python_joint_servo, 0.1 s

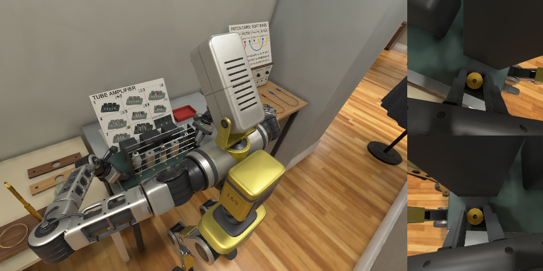R joints 45 57 -58 116 -89 71 -52, 357 -139 92, -9 54 -84, 99 16 0, 28. L joints 55 79 -73 111 -74 56 -60, 378 262 91, 9 -54 -84, -99 -16 0, 28. Torso joints 386. Base. Camera -209 418 885, 50 -54 -68, -65 -75 12
right.servo_j([0.777, 1.001, -1.012, 2.022, -1.548, 1.238, -0.905])
right.gripper.move(0.028)
left.servo_j([0.963, 1.372, -1.282, 1.944, -1.289, 0.979, -1.046])
left.gripper.move(0.028)
torso.move(0.386)
base.move(0.000, 0.000, 0.000)

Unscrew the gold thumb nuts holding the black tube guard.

right.gripper.move(0.015)
left.gripper.move(0.015)
